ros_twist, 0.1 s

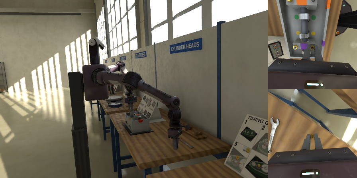R 466 -530 43, 0 0 -100, -79 -61 0, 12. L 351 99 153, 0 0 -100, -100 7 0, 12. Base. Camera -65 -1566 579, 26 96 -13, 96 -27 -6

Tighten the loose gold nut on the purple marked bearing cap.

right_twist: {linear: {x: 0.000, y: 0.000, z: 0.000}, angular: {x: 0.00, y: 0.00, z: 0.00}}
right_gripper: {position: 0.000}
left_twist: {linear: {x: 0.000, y: 0.000, z: 0.000}, angular: {x: 0.00, y: 0.00, z: -2.03}}
left_gripper: {position: 0.000}
cmd_vel: {linear: {x: 0.000, y: 0.000}, angular: {z: 0.00}}
